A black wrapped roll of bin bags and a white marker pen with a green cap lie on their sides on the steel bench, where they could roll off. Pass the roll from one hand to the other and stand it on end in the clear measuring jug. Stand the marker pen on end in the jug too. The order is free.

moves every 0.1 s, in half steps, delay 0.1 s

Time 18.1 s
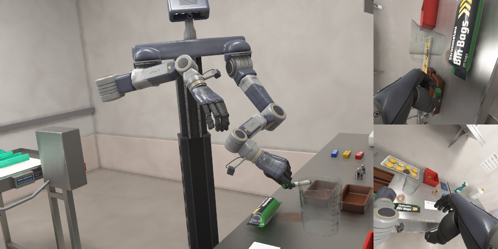C510 R521554524506600494548491413066t515507624i521588626m504588625r488588622l473588610e429518569 L579609535551582526449505586003t514466623i516439625m507457564r491459557l479460552e589564606

L506398480485500526500
L505398478485502526500m500499500r500498499l500499500
L504400476486502527500e524470485
R503504501500498500500 L507402472484502528500
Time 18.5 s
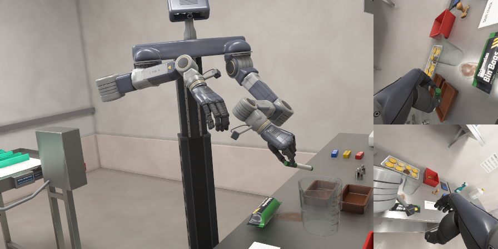C510 R521554524506600494548491413066t515507624i521588626m504588625r488588622l473588610e429518569 L580587529533593515449505586004t514466623i516439625m507455563r490458556l478458551e595559605

R513520494497494499500 L508410467483502529500
R527540486496488498500 L508422460483502529500
R539560476496482498500 L508436455481502530500
R549576470496478498500e536542494 L507448451482500532500
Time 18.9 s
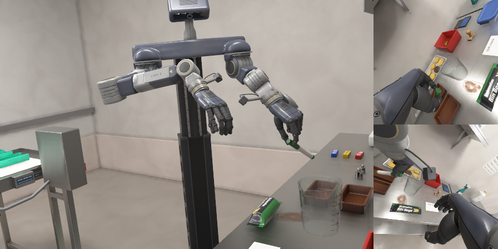C510 R525560521508599492554489417066t515507624i521588626m504588625r488588622l473588610e432523568 L580568520512599502450504586004t514466623i516439625m507455563r490457556l478458551e598554602

R553582468493476497500e539540495 L510458447482502532500
R553582468492474495500e543542497 L509466445481502530500
R554582469494474494500e550542497 L510474444481502530500
R553582468492476495500e558540499 L508480441481502530500
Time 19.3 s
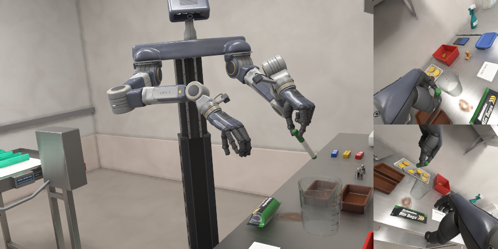C510 R538579514512599491569485429066t515507624i521588626m504588625r488588622l473588610e442532567 L581560507487598489450503586004t514466623i516439625m507455563r490457556l478458551e598551600

R551582469492476495500e567540501 L509490438481502530500
R548582471495478496500 L509494438481502530500
R536582475495482496500 L508498441481500530500
R526578484495488496500 L507500446483500527500
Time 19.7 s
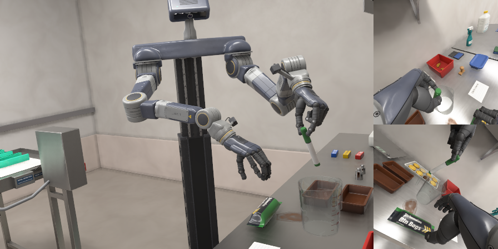C510 R549597506516598490580481443066t515507624i521588626m504588625r488588622l473588610e456541569 L583557492464590476450503587004t514466623i516439625m507455563r490457556l478458551e596549597

R510562494 L504502460488500519500
R501540502497498499500 L500500477491500512500
R498520504 L498500489494500506500
R498506504 L496500498
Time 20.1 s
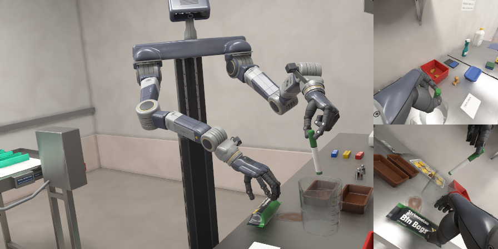C510 R552610504517598489582479447066t515507624i521588626m504588625r488588622l473588610e462547572 L584558483452582469450503587004t514466623i516439625m507455563r490457556l478458551e594548595

hold
hold
R498498504 Lt501486495
hold
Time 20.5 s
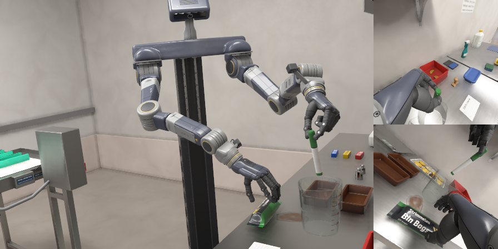C510 R552610504517598488582479447066t515507624i521588626m504588625r488588622l473588610e463547572 L583558483452582469450503587004t514466623i516439625m507455563r490457556l478458551e594548595

hold
R497496507
R495496508
hold
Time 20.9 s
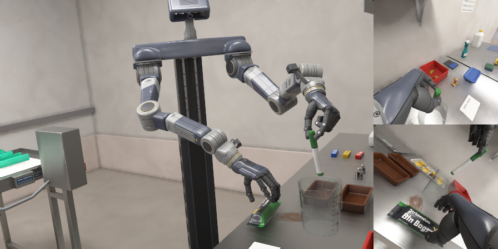C510 R551610505517598488582479447066t515507624i521588626m504588625r488588622l473588610e462547572 L583558483452582469450503587004t513466623i515439625m507455563r490457556l478458551e594548595

R498496504
hold
L497498502
L495514503500502500500
L495536503500504500500
L494560501501506502500
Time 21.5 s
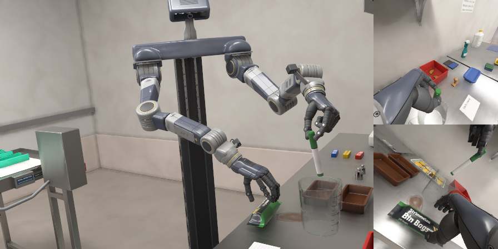C510 R551610505517598488582479447066t515507624i521588626m504588625r488588622l473588610e462547572 L583560483451582470451503587004t513466623i515439625m507455563r490457556l478458551e593549596

L493576500503506501500e494514506
L493586500503508501500
R498498504 L494590501503508501500
R498512504 L492584502501506502500
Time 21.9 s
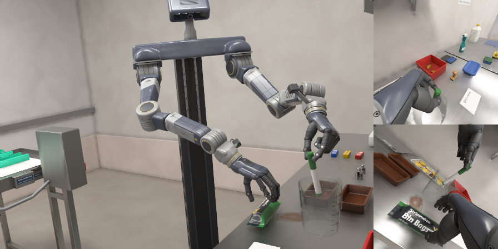C510 R551610505517598488582479447066t515507624i521588626m504588625r488588622l473588610e462547572 L582578483449582474456501590004t513466623i515439625m507455563r490457556l478458551e591553597

R498528504t500501500i500499500m500498500r500499500l499501500 L494572501500504500500
R498536504t500504500m500499500 L494558501502504499500
R498536504t500501500i500500499m500498500 L494542501
R499534506t500502500i501500500m500499500r500499500 L494530501
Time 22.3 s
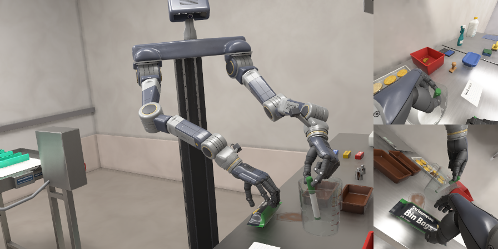C510 R551617505517598489582479447063t515508624i521587626m504587625r488587622l472588610e466551574 L581594482448582477459500591004t513466623i515439625m507455563r490457556l478458551e588554597

R498528504500500500500t500499500i500499500r500499500l500499500 L495526503
R496516505i500498500 L495516503
hold
R498496504
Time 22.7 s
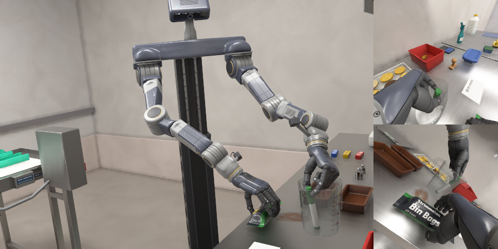C510 R551622505517598489582479447062t515508624i521586625m504586625r488586622l472587610e469553576 L580599482448582477459500591004t513466623i515439625m507455563r490457556l478458551e587555596

Rt500502500i500497500m500497500r500498500l500499500 Lt502489496i502512496
Rt500510500i500489500m500489500r500489500l500490500 Lt501495499i501505499
Rt500512500i500488500m500488500r500488500l500489500 Lt500501500i500499500
Rt500511500i500490500m500489500r500489500l500490499 Lt500502500i500498500
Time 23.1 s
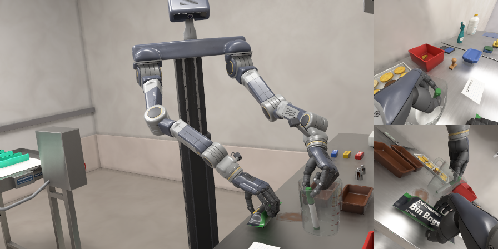C510 R551622505517598489582479447047t515515625i521577625m504577626r488578622l472579610e469553576 L580599482448582477459500591006t513467624i516438625m507455563r490457556l478458551e587555596

Rt500499500i500499500m500499500l500497499 Lt500503500i500497500
Rt500506499i500498499m500500499r500499500l500497500
Rt501513498i500495499m500499499r500499500
Rt501519497i500492499m500496499r500498499 Lt501503500m500501505r500502504l501502503
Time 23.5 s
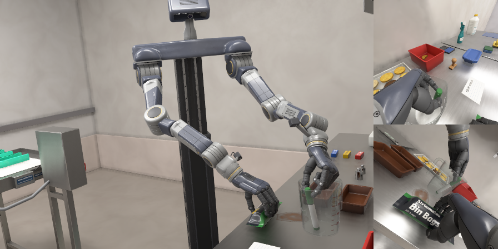C510 R551622505517598489582479447046t515515625i521576625m504576625r488575622l472574609e469553576 L580599482448582477459500591010t513470624i516435625m507455563r490457556l478458551e587555596

Li500499500m499501506r500501504l500501503
Rt500518497i500489499m500493499l500498500 Lt502503501i500498501m499500506r500502507l500501504
Rr500498500 Lm499500504l500501502
Li499499500m500499503r500500504l501502504
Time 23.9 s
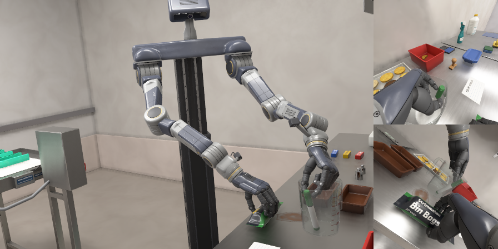C510 R551622505517598489582479447045t516516624i521575626m504575626r487575622l472572609e469553576 L580599482448582477459500591014t514473624i516433626m506456569r490459562l478460555e587555596

Lm500500502r500500502
R498498504 Lm500500502r500500502l501501504
Lm500500502l500500502
Lm500500502r500500502
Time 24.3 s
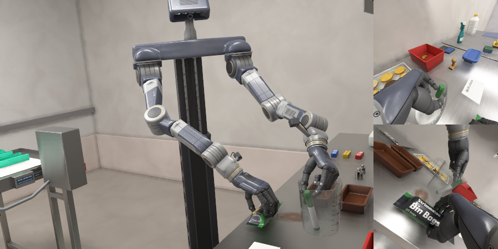C510 R551622505517598489582479447045t516516624i521575626m504575626r487575622l472572609e469553576 L580599482448582477459500591014t515473624i515432625m506456572r490459565l479461559e587555596

Lm500500502
hold
hold
R498482504502500499500e495488491 L503486505m500500501
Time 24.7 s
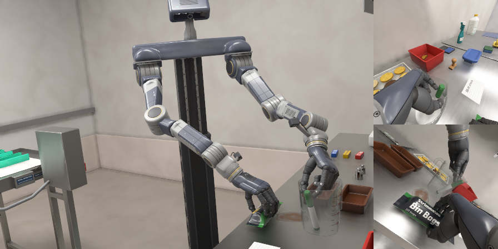C510 R551622505517598489582479447045t516516624i521575626m504575626r487575622l472572609e469553576 L580599482448582477459500591014t515473624i515432625m506456574r490459566l478461559e587555596

R498458504503502498500 L510466508t500501500
R496436500508506490500 L512450509
R492426502520508483500 L512440512i500499500
R489424502524510478500 L507430515502498499500t500502500i500498500
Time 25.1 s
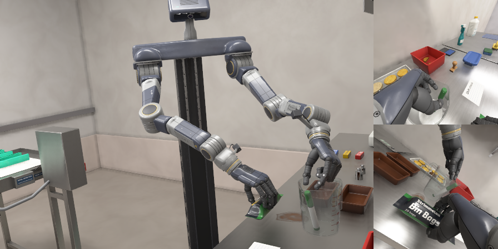C510 R551611505524597496578479442045t516516624i521575626m504575626r487575622l472572609e462549573 L583589483448582477459500591015t515474625i515432625m506456574r490459566l478461559e590554598

R491430501526512477500 L497420518t500501500i500499500
R490436499528512476500 L488410519502498496500t500503500i500497500e520482497
R491438501528512476500 L482406520504496495500t500501500i500499500e518474491
R488442500526512477500 L479406523505496497500t501505500i500496500
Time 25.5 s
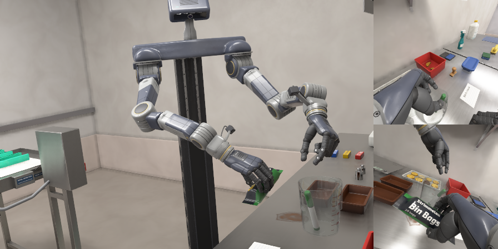C510 R550597505541590513569478430045t515516624i521575626m504575626r487575622l472572609e457547572 L582570487451584477457499590018t514476625i515430625m506456574r490459566l478461559e594552598

R488446500526512477500e488492496 L477406524505498497500t501501500i500499500
R488450500528512476500e489494497 L473408528506496494500t500507500i500494500
R487452501528512476500e490498499 L466412537506496494500t500501500i500498500
R487454501526514477500 L457422545507496496500t500508500i500492500
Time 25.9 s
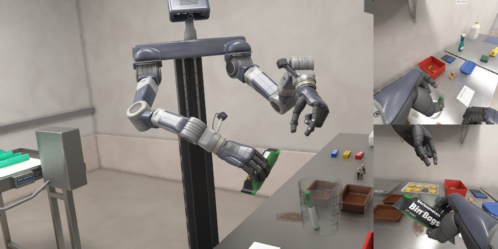C510 R548585504558577525558483420045t515516624i521575626m504575626r487575622l472572609e453547572 L576550493455587479453497588025t515481625i515425625m506456574r490459566l478461559e596546595

R487458501527514479500 L451434554509494495500t500502500i500497500
R487460501527512479500 L445450560507494493500t500508500i500492500
R485462502528512476500 L445464560507496493500t500502500i500498500
R485468502526512477500 L452478553507496496500t500508500i500493500
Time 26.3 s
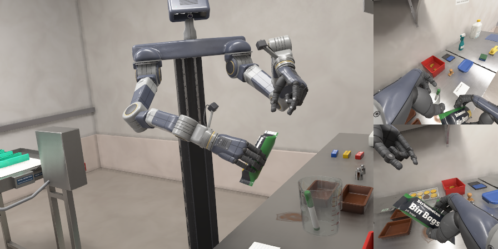C510 R546576504573560533547491412045t515516624i521575626m504575626r487575622l472572609e449548573 L565539505460590482449495586034t515487625i515419625m506456574r490459566l478461559e595543593

R487470501524510478500 L463488539505498497500t500507500i500494500
R489474502520508483500 L477496524503500498500i500495500
R492484502514506489500 L492500510
R497490502507504493500 L499500506
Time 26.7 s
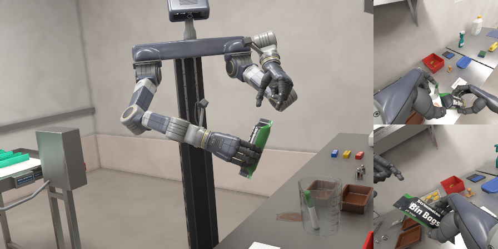C510 R544571504582544536540500409045t515516624i521575626m504575626r487575622l472572609e448551575 L560538510461591483448494585043t515493625i515414625m506456574r490459566l478461559e593544593

R498494504502502496500
L499498503
R498496504
hold
hold
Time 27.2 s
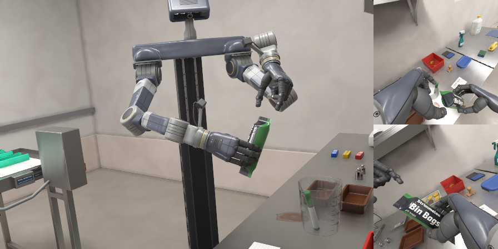C510 R544570504583543536540500408045t515516624i521575626m504575626r487575622l472572609e447551575 L560538510461591483448493585044t515494625i515414625m506456574r490459566l478461559e593544593

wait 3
R501496502
hold
hold
R499498506
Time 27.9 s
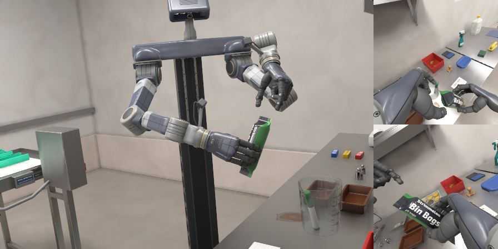C510 R545570504583543536540500408045t515516624i521575626m504575626r487575622l472572609e448551575 L560538510461591483448493585044t515494625i515414625m506456574r490459566l478461559e593544593

Li500498500m500500501
Lt500505500i502493500m499499513
Lt500511500i505487500m498485535
Lt500516499i506487500m499454547
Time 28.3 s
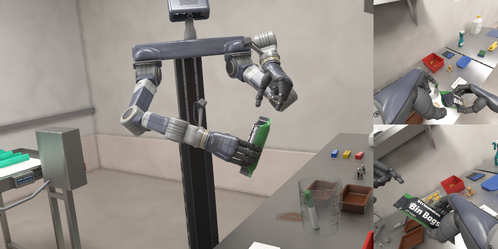C510 R545570504583543536540500408045t515516624i521575626m504575626r487575622l472572609e447551575 L560538510461591483448493585053t515498625i517407626m505455589r490459566l478461559e593544593

Lt500514498i506488498m501441536
Lm502457515
Li503496499m502476501
Li501498500m500491500
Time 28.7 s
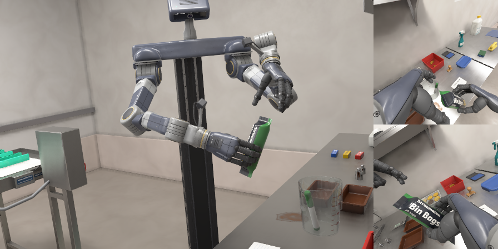C510 R545570504583543536540500408045t515516624i521575626m504575626r487575622l472572609e447551575 L560538510461591483448493585096t515512623i523394624m506399625r490459566l478461559e593544593

hold
L499504503t500489501i500511501m500509500
L496526500498502504500t500483502i500512502m500512500e505516511
L492544498497504507500t500484501i500513500m500511499
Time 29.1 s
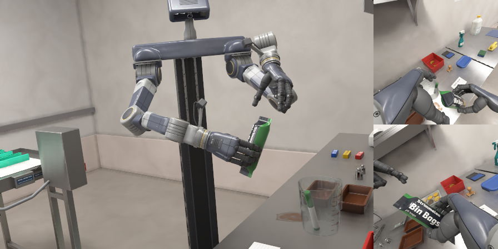C510 R544570504583543536540500408045t515516624i521575626m504575626r487575622l472572609e447551575 L560540510460590483449493586086t515503624i524403626m506402625r490459566l478461559e594545594

L487548498499504506500t500489500i500511500m500512500
L482544497499502503500t500495500i500509500m500505500
L481540495t500497500i500505500m500505500
L481536495t500497500i500501500m500501500
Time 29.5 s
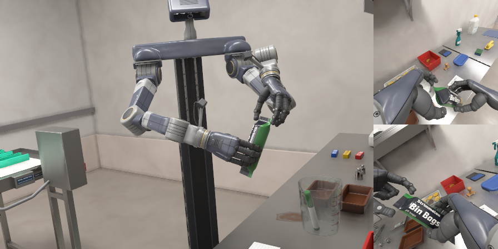C510 R545570504583543536540500408045t515516624i521575626m504575626r487575622l472572609e447551575 L556551509457589483450493586065t515493624i524414626m506411625r490459566l478461559e592552597

L482534497t500492500i500501500m500503500r500500498l501500499
L486526497t501500500m500501500r500501500l501500500
L493514500t500502500m500502500
Rt500518497i499490498r501497499 Lr500500501l500500501
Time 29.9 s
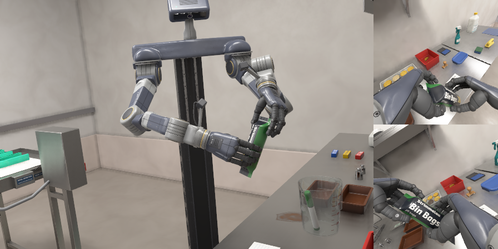C510 R544570504583543536540500408045t515516624i521575626m504575626r487575622l472572609e447551575 L554557507458589483450493586061t515490624i523415626m506413625r490460566l479461559e590555598

hold
Lt500494500i500505500m500505500
Lt500488500i500511500m500512500
Lt500488500i500511500m500512500
Rr500499500 Lt500501500i500499500m500501500
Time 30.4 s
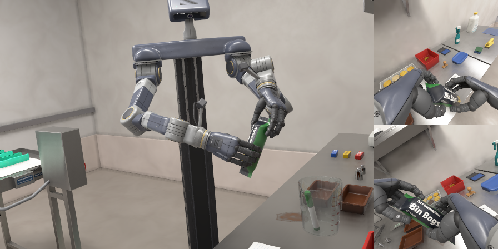C510 R545570504583543536540500408045t515516624i520575626m504575626r488574621l472572609e447551575 L554557508457589483450493586049t515485625i524422626m506422625r490460566l479461560e590555598

Lt500497500i500498500m500497500r500500499l500500499
Lt501490498i500502499m500500499r500500497l500500497
Lt501484498i499507499m500505499l501500497
Lm500505499r500500497
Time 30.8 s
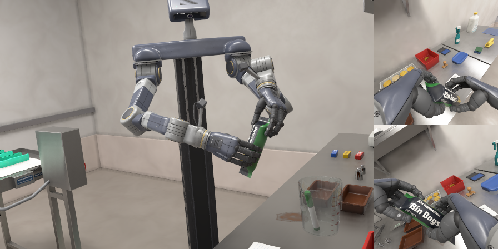C510 R545570504583543536540500408045t515516624i520576626m504575626r488575622l472572609e447551575 L554557508457589483450493586046t515483624i524422625m506423625r490460565l479461558e590555598

L499498503t501483497i499511499m500508499r500500497l501499497
hold
Lt501483497r500500497
Lr500500497l500500498
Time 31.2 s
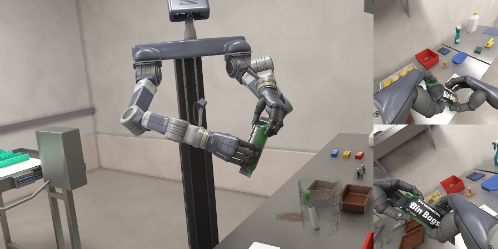C510 R545570504583543536540500408045t515516624i520576626m504575626r488575622l472572609e447551575 L554557508458589483450493586043t515482624i524424626m506425625r490460561l479460555e590555598

Ll500500498
Lr500499497l500500498
hold
hold
Lr499499499l500499499
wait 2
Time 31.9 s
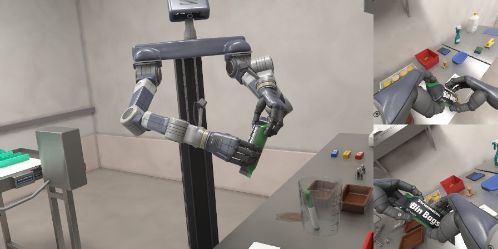C510 R545570504583543536540500408045t515516624i520576626m504575626r488575622l472572609e447551575 L554557508458589483450493586043t515482624i524424626m506425625r490458557l479459551e590555598

Rt499512499i500493499m501496499 Lr500499499l500499499
Rt500503500i500498500m500499500r500499500
Rt500499500i500501500m500501500r500501500l500501500
Rt500498500i500503500m500503500r500503500l500503500
Rt500497500i500504500m500504500r500504500l500505500
Rt500495500i500505500m500506500r500507500l500508500 L499496503
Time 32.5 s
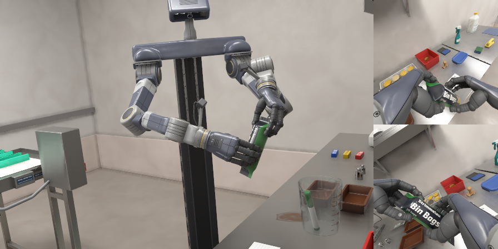C510 R545570504583542536540500408049t515514625i520578626m504577626r488576622l472573609e447551575 L554557508458589483450493586043t514482624i524424626m506425625r490458556l478458551e590555598

Rt500494500i500507500m500508500r500509500l501511500 Lt503482497
Ri501505500r500507500
Rt500498500m500503500
Rl500504500
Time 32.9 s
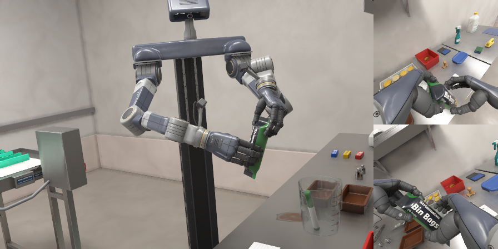C510 R544570504583542536540500408062t515508625i520585626m504585626r488585622l473585610e447551575 L554557507458589483450493586043t514482624i524424626m506425625r490458556l478458551e590555598

R494496501t500497500i500503500m500503500r500503500l500505499
R474486492
R451474485t500494500i500506500m500506500r500506500l500505498e480482494 L507496500
R431464484i500506500m500505500r500505500l499505498e467480497 L525492492503494493500
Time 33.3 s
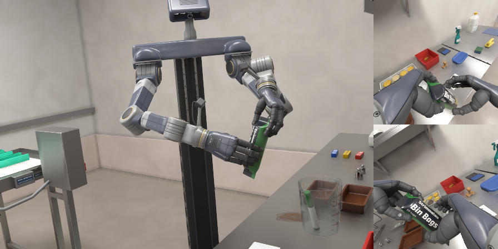C510 R541568502583542536540500408067t515506625i521587626m504588626r488588622l473590609e445549574 L554557507458589483450493586043t515482624i524424626m506425625r490458556l478458551e590554598

R418458489t500494500i500507500m500506500r500506500l499506498e458482500 L547490481506488487500
R415458503t500495500m500505500r500505500e449488508 L566486474510486482500
R421462513t500495500i500504500m500504500r500505500l500504499 L582484469512482478500
R439470516500500500500 L590482463513480476500
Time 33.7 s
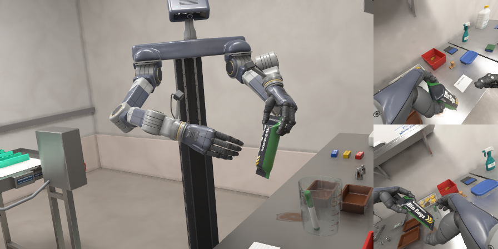C510 R523560501583543535539500408081t515499625i521595626m504595626r488595622l472596606e433547577 L566555502469594486442493581043t515482624i524424626m506425625r490458556l478458551e592545593

R462480514 L589484462513480476500
R484490508 L586484464511480477500
R498496504 L576486470510482478500
L557490479507488484500
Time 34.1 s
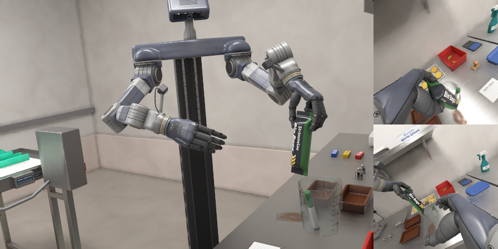C510 R516556502583542535539500408085t515496625i521597626m504596626r488597622l472596606e429547578 L586552493488599492429497571043t515482624i524423626m506425625r490458556l478458551e591532586

L535492488504492491500
L517494497501496494500
L506496501500498496500
hold
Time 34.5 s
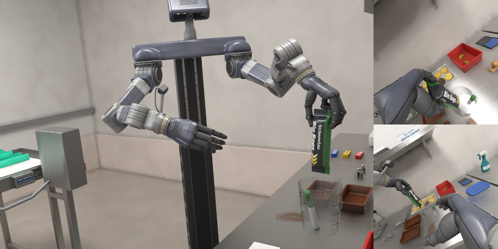C510 R516556502583542536539500408085t515496625i521597626m504596626r488597622l472596606e429547578 L594552490495600495426499567043t515482624i524423626m506425625r490458556l478458551e589528585

hold
L499518503497500499500e505506504
L498540504496502500500
L499560506494502501500
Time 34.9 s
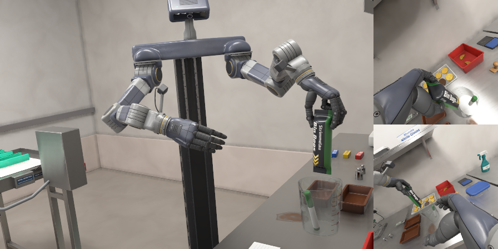C510 R516556502583542536539500408085t515496625i521597626m504596626r488597622l472596606e429547578 L594555490496600494426501567043t515482624i524423626m506425625r490458556l478458551e591531586

L500574504491500501500
L499584503
L497586502496500500500
L494582501
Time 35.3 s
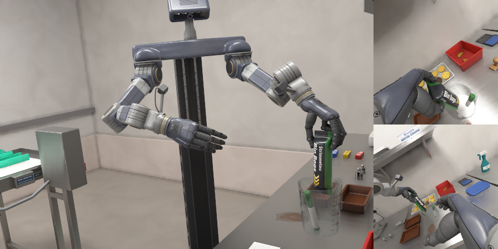C510 R516556502583542536539500408085t515496625i521597626m504596626r488597622l472596606e429547578 L594572490495599490426504567043t515482624i524423626m506425625r490458556l478458551e591542590

L496574500
L498558501
L499544503
L499530503
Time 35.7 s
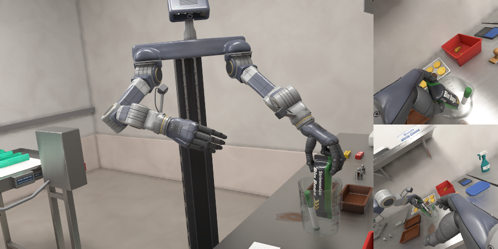C510 R516556502583542536539500408085t515496625i521597626m504596626r488597622l472596606e429547578 L593588489495599489426504567043t515482624i524423626m506425625r490458556l478458551e588547592

L499524506t502487498i499508499m500505499
L500512504500500500500t501496500i500503500m500502500
L500504504t500501500i500499500m500499500
Lt500502500i500498500m500498500
